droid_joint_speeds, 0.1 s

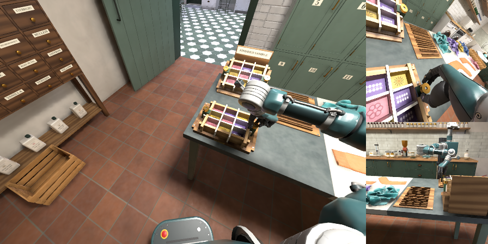R joints 79 70 -86 117 53 -108 123, 456 -362 89, -1 -1 -100, 17 -98 1, 24, tips 12 27 124, 25 64 125, 6 68 126, -10 43 56, -22 42 51. Torso joints 639. Base. Camera 129 -13 554, 62 -6 -78, -10 -99 0

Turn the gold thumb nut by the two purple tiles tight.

[0.00, 0.00, 0.00, 0.00, 0.00, 0.00, 0.00, 0.67, 0.005, -0.043, 0.000, -0.008, 0.055, 0.000, 0.002, 0.035, 0.000, 0.001, -0.012, 0.021, -0.004, -0.011, 0.010, 0.000, 0.000, 0.000, 0.00]
